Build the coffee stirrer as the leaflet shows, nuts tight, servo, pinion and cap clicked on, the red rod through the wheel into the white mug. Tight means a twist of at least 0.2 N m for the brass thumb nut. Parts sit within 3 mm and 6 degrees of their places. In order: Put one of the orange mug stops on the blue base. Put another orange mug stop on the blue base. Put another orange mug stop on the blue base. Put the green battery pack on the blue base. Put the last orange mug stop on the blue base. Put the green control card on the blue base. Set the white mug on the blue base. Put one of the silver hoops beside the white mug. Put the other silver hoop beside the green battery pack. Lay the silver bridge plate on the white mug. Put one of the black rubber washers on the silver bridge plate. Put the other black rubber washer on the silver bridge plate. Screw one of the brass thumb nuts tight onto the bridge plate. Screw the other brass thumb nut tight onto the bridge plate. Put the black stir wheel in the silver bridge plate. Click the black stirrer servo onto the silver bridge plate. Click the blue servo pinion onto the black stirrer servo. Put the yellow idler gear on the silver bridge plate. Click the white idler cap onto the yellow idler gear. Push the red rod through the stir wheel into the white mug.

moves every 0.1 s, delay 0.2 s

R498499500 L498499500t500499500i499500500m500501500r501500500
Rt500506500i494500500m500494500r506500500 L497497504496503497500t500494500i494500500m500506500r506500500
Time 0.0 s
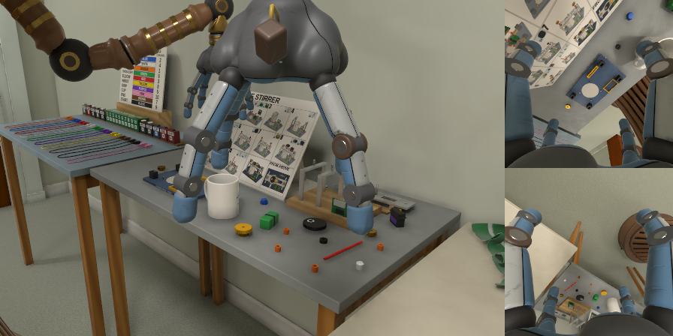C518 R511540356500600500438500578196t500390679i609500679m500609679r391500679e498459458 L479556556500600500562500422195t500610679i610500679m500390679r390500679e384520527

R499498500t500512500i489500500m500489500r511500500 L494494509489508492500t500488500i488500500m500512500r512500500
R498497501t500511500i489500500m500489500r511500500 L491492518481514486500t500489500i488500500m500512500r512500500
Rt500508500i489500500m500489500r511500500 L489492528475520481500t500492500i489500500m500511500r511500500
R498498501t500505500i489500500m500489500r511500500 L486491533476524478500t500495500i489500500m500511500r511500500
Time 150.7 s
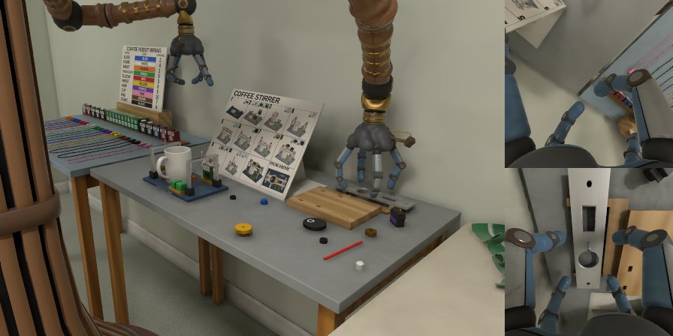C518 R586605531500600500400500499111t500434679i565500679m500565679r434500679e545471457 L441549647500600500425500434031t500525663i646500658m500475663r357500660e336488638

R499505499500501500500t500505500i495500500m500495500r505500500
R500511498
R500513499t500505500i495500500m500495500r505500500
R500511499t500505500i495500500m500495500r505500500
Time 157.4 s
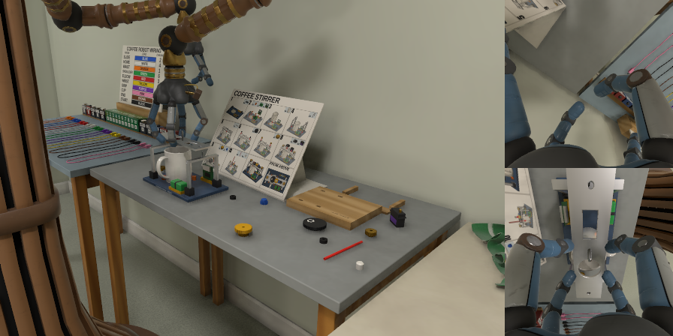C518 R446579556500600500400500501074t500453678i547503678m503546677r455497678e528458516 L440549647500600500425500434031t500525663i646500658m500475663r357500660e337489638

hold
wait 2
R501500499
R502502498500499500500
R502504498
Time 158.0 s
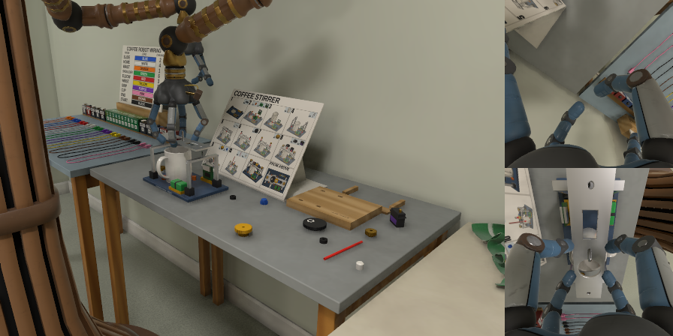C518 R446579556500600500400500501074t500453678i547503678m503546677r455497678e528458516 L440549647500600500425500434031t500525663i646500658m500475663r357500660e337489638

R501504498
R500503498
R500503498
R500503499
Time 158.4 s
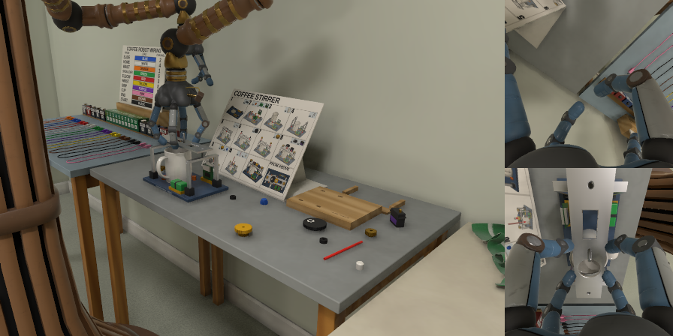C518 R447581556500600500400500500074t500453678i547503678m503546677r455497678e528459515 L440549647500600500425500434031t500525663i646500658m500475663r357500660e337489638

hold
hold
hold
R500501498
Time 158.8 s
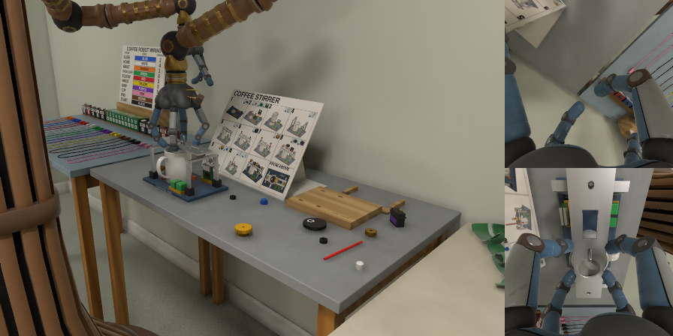C518 R447582556500600500400500500074t500453678i547503678m503546677r455497678e528460515 L440549647500600500425500434031t500525663i646500658m500475663r357500660e337489638

R500503498
R500504498
R500504499e498501502
R500504499e498501502
R500504499e498502502
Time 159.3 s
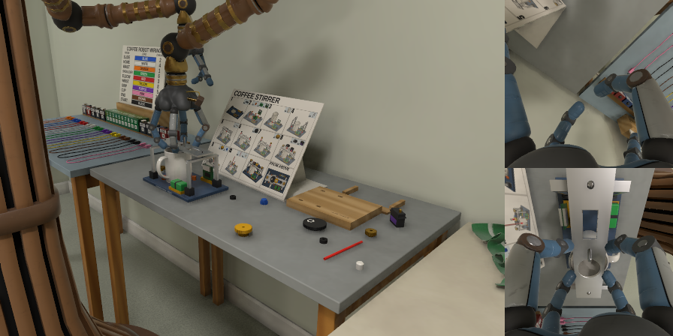C518 R447584556500600500400500500074t500453678i547503678m503546677r455497678e528461515 L440549647500600500425500434031t500525663i646500658m500475663r357500660e337489638

R500503498
R500499498
hold
hold
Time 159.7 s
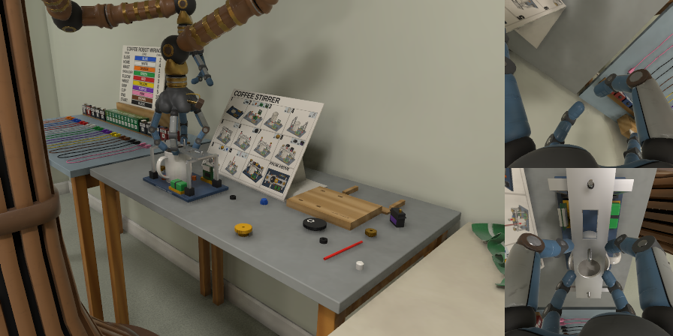C518 R447585556499600501400499500074t500453678i547503678m503546677r455497677e527461516 L440549647500600500425500434031t500525663i646500658m500475663r357500660e337489638

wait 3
Rt501510497i487491496m491488496r512509496
Rt500503499i496497499m497497499r504503499
Rt500499500i501500500m500501500r499500500
Rt500498500i501499500
R500499499t500498500i501499500m499502500r498501500
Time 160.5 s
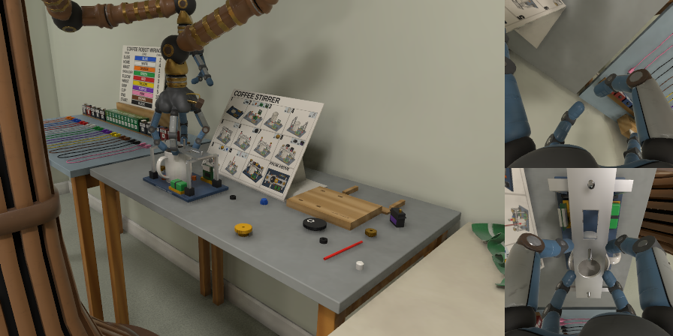C518 R447585556500600500400500500075t500452678i548505678m504547677r454496678e527461516 L440549647500600500425500434031t500525663i646500658m500475663r357500660e337489638

R500497499t500498500i502499500m499502500r497501500 L501500496
R500485498t500494500i506498500m498507500r492502500 L504503487500501500500
R501474497t500490500i512496500m497511501r487503501 L509506476500503500500
R508470490i509497501r490503501 L514509464500504500500
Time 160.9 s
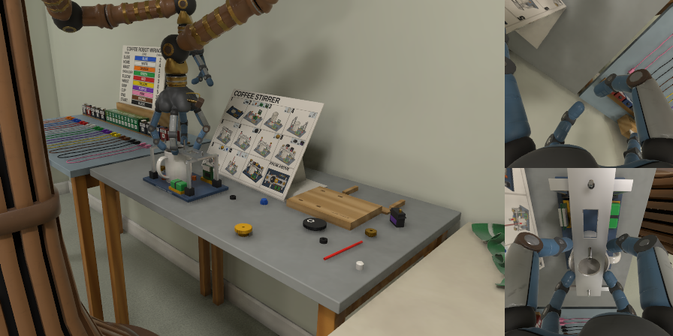C518 R447584556500600500400500500081t500449678i551504678m504549678r451496678e527461516 L441549646500600500425500434031t500525663i646500658m500475663r357500660e337489638

R517474480m498506501r494502501 L516512456500505500500e520509497
R527485469 L518513452501506500500
R535497462i500499500m499501500e522485460 L519513452501506500500
R537503459i500499500e522485456 L518514451500506500500
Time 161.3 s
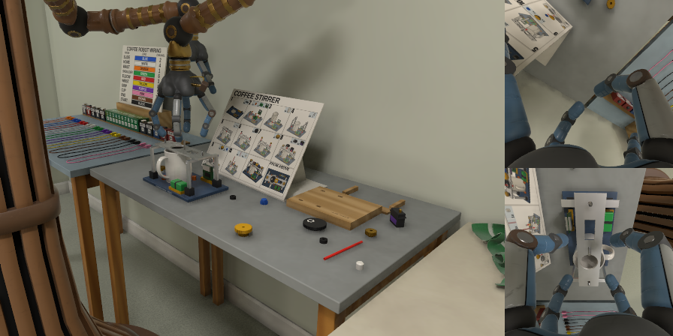C518 R452572551500600501400500500101t500440678i560501679m501560679r440500679e532452510 L447554630500600500421500439031t500525663i646500658m500475663r357500660e343493637

R537502460e518485456 L517514452499505500500
R536502460 L517514452499505500500
R536502460 L517514453500506500500
R537502459 L517514452500506499500e531511490
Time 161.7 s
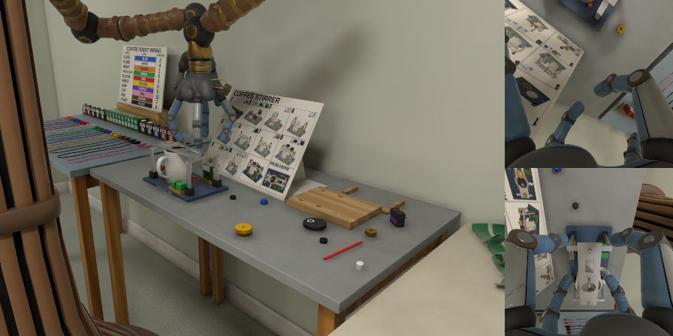C518 R469573533499600501400499500101t500440678i560500679m500560679r440500679e542445491 L456561609500600500416500446031t500525663i646500658m500475663r357500660e354498634

R537502459 L518514453500505499500e532510490
R536502460 L518514453500506500500e533511487
R536502460 L517514453499506500500e533511485
R537502460 L517514453499505499500e532510484
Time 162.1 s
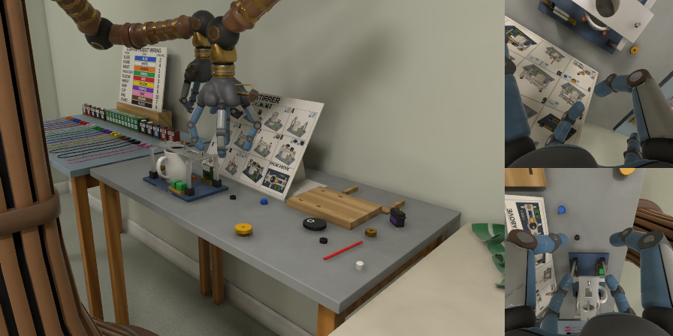C518 R486574516499600501400499500101t500440678i560500679m500560679r440500679e548438468 L464568588500600500411500454031t500525663i646500658m500475663r357500660e367503630

R536502460e497483455 L517514453500505499500
R536501461499500499500e495496439 L517513454500506499500
R536501461e490507428 L516514454500506499500
R535502460e485509426 L516514453500506499500
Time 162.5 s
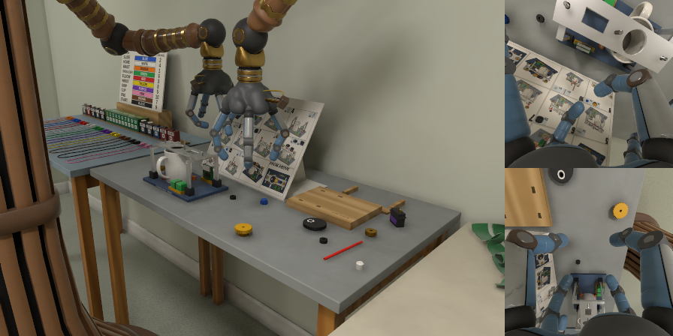C518 R503575498500600500400500500101t500440678i560500679m500560679r440500679e549429446 L473574567499600500408499461031t500525663i646500658m500475663r357500660e383508623

R536502460e480510430 L517513453499506499500
R536502462e475514432 L516514454499505499500
R535502462e472516438 L516517456500505499500
R535501461e469517443 L515522459500505499500
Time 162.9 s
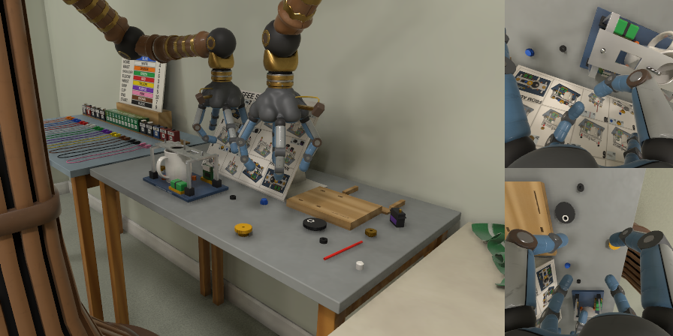C518 R520576480500600500400500500101t500440678i560500679m500560679r440500679e542431413 L481581546499600500405499470031t500525663i646500658m500475663r357500660e398511613

R536501461e472511455 L513527463499505499500
R535502462e480499471 L508537474
R533502464e488492485 L504542487499502499500
R525503472e493492491 L501536496
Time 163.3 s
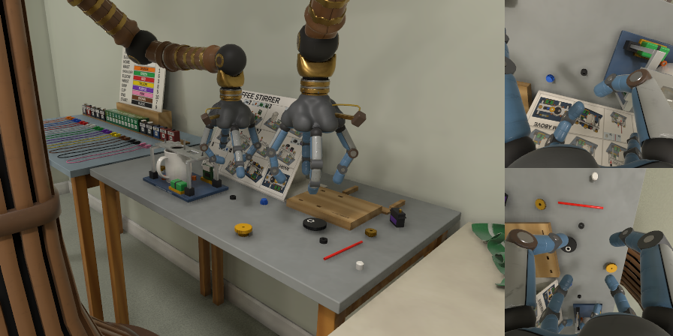C518 R537577463499600500400499500101t500440678i560500679m500560679r440500679e529437388 L488592528499600500403499477031t500525663i646500657m500475663r357500660e411514600

R515505482 L499527501500500498500
R507503491 L499514502
hold
hold
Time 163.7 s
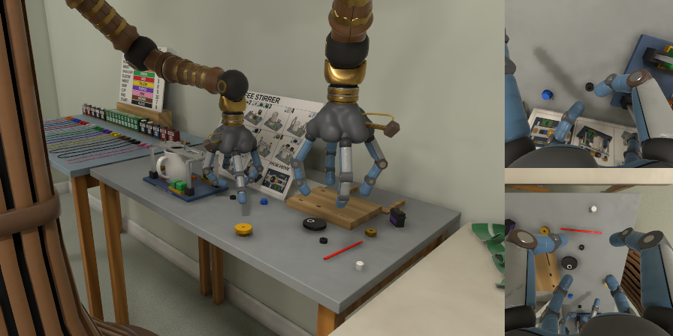C518 R547579452500600500400500500101t500440678i560500679m500560679r440500679e525434383 L489607526499600500402499478031t500525663i646500657m500475663r357500660e411519594

hold
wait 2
R498499501 L498499501
R497499502 L497499502
hold
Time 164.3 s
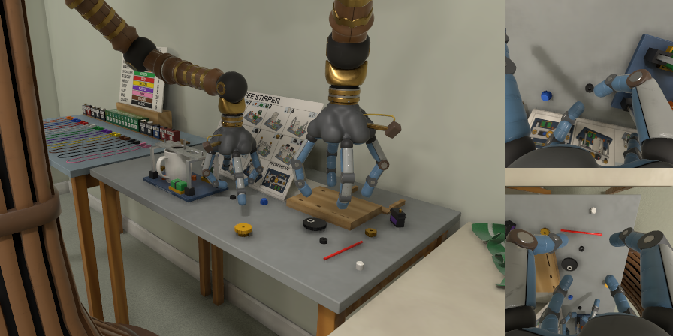C518 R548579452500600500400500500101t500440678i560500679m500560679r440500679e525434382 L489607526500600500402500478031t500525663i646500657m500475663r357500660e411519593

hold
L499500500
hold
L499501500
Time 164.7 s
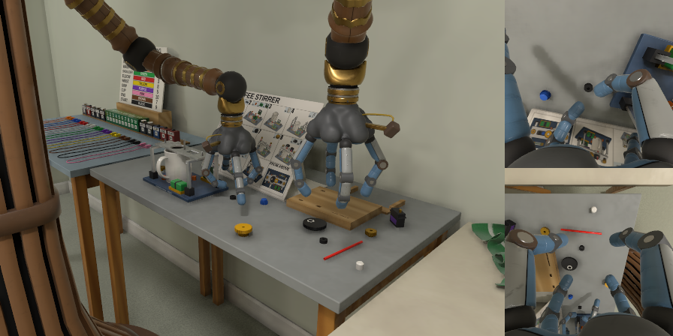C518 R547579453500600500400500500101t500440678i560500679m500560679r440500679e525435383 L489607527500600500402500478031t500525663i646500657m500475663r357500660e410519594

L499508501
L500514501
L499514500
L499513500
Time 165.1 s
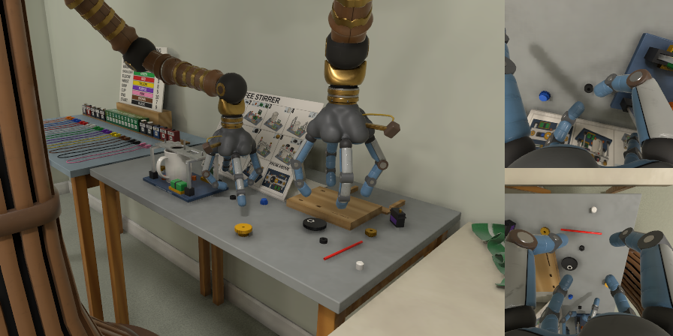C518 R547579453500600500400500500101t500440678i560500679m500560679r440500679e525435383 L489609527500600500402500478031t500525663i646500657m500475663r357500660e410520593

L499512500499500500500
L498510500
hold
hold
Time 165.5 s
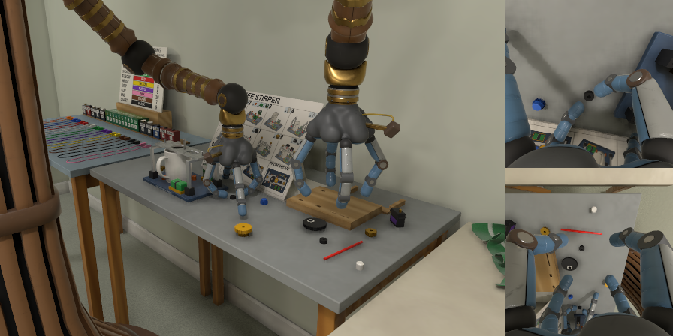C518 R547579453500600500400500500101t500440678i560500679m500560679r440500679e525435383 L489615527500600500402499478031t500525663i646500657m500475663r357500660e410522591

L499501500t500499501m500500501r497500497
Lt500496501m500504501
L499502500
Lt500495500m500505500
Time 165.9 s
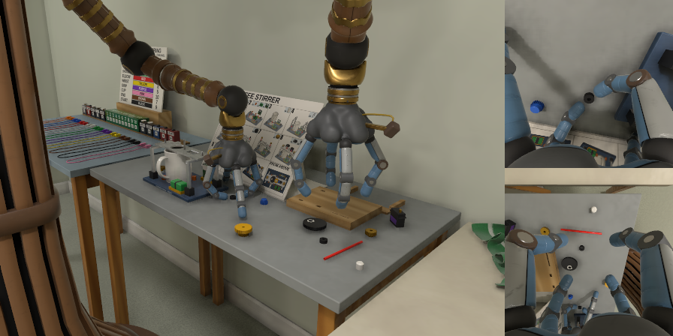C518 R547579453500600500400500500101t500440678i560500679m500560679r440500679e525435383 L489616527500600499402500478029t500524662i646500657m500476662r357500661e409522591

Lt500496500m500504500
L498502501t500496501m500504501
L498502501t500500501m500501500
Lt500499499i495500504m500503498r499500499
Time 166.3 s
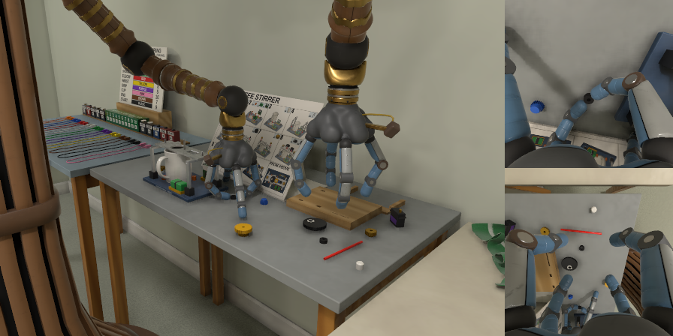C518 R547579453500600500400500500101t500440678i560500679m500560679r440500679e525435383 L489616527500600499402500478016t500517662i646500657m500482662r358500661e409522591

Li493500506r503500503
Lt500498499i492500506m500504498r506500505
L498502500i492500506m500503499r507500506
Li492500506r508500506
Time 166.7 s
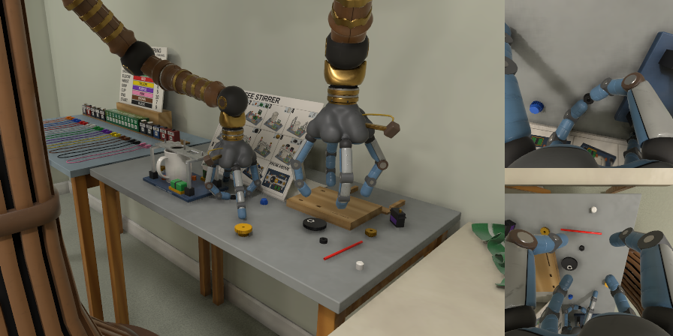C518 R547579453500600500400500500101t500440678i560500679m500560679r440500679e525435383 L489617527500600500402500478014t500517661i641500662m500483661r359500662e409522591

hold
L499503500i492500506r508500506
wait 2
Rt500499501i502500500m500501501r498500500
Rt500490503i514500502m500510502r486500502
Rt500473504i541500502m500527503r455500501
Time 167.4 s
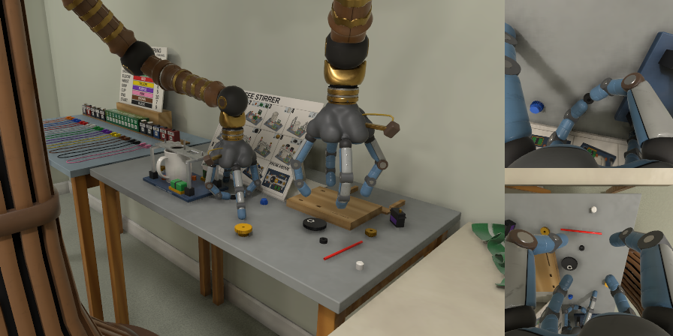C518 R547579453500600500400500500101t500439678i560500679m500560679r440500679e525435383 L489617527500600500402500478014t500516661i638500664m500483661r360500663e410522590

Rt500461501i561500492m500540501r436500490
Rt500465498i559500483m500537498r440500482
Rt500481497i537500484m500523496r465500484
Rt500490497i518500489r482500488
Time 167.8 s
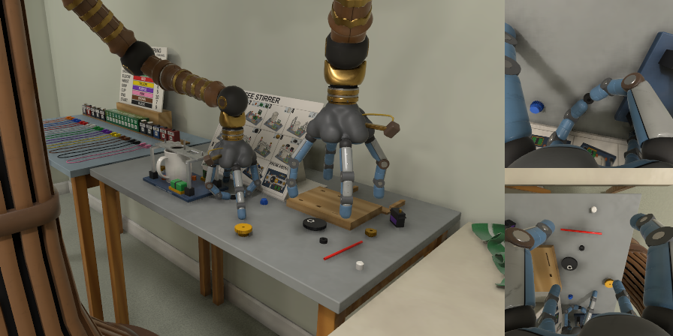C518 R547579453500600500400500500170t500405682i612500678m500594682r386500677e525435383 L489617527500600500402500478014t500516661i638500664m500483661r360500663e410522590

Rt500494498i513500490r488500491
Rt500497499
Rt500510500m500496500 L498499500
R499498500t500514500i502500498m500490500 L498487500
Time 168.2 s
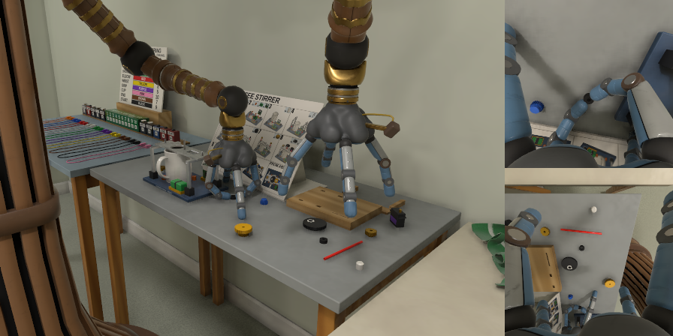C518 R547579453500600500400500500196t500389679i642500661m500609679r356500659e525435383 L489617527500600500402500478014t500516661i638500664m500483661r360500663e410522590

R498497500t500512500m500488500 L499473501i492500505r508500506
Rt500507500m500488500 L499457501i492500505r505500503e506487512
Rt500505500m500488500 L496449501500503500500i492500505e508483515
Rt500504500m500488500 L491448502500510500500i492500504r502500501e507481518
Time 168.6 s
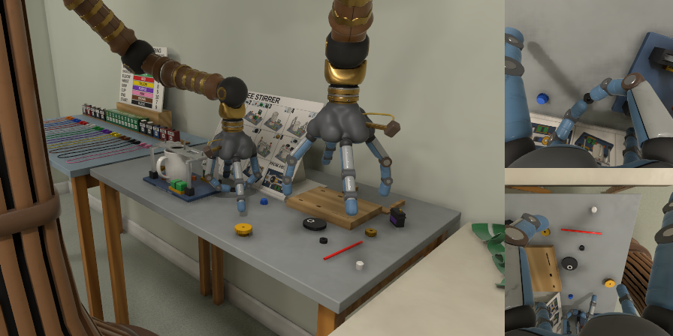C518 R547579453500600500400500500175t500403679i644500660m500598679r354500658e525434383 L489608527500600499402500478014t500516662i630500670m500483662r368500669e409521592

Rt500506500m500488500 L484452505500519501500r504500502e505478521
R499499501t500507500m500488500 L478461508501528501500r505500503e502476525
Rt500508500m500488500 L473472510501533501500e499476526
Rt500508500m500488500 L471481510500535501500r504500502e497476526
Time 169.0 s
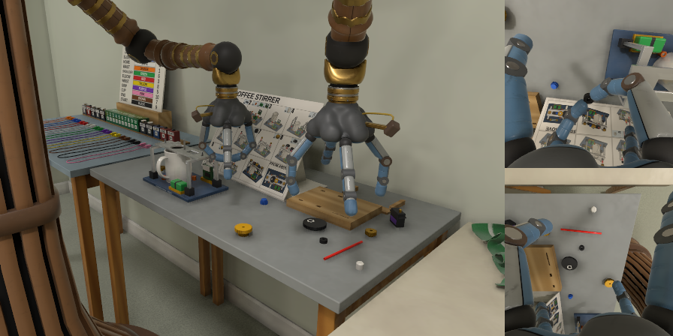C518 R547579453500600500400500500153t500410679i643500660m500583679r354500658e525434382 L485586529501600500400501499014t500516662i621500674m500483662r373500671e410513602

Rt500508500m500488500 L472486510500536501500e496476524
Rt500508500m500488500 L472490510500535501500e496476522
Rt500508500m500488500 L475495509500531501500r502500501
Rt500509500m500488500 L484507506500520501500
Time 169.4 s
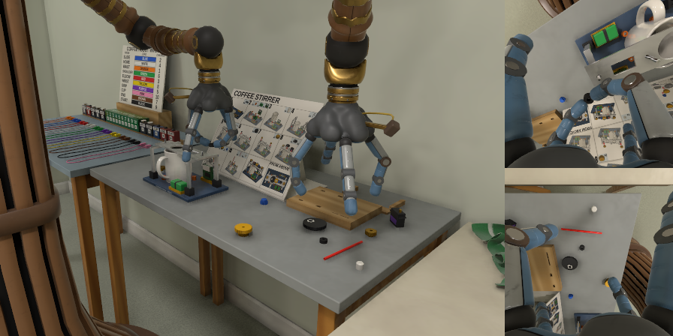C518 R547579453500600500400500500128t500421679i643500660m500568679r354500658e525434383 L473578533501600500414501551014t500516662i621500674m500483662r377500674e408503614

Rt500510500m500488500 L492515503500509501500
Rt500512500m500488500 L496510501500503501500
Rt500512500m500488496 L498502500
Rt500512500m500488491
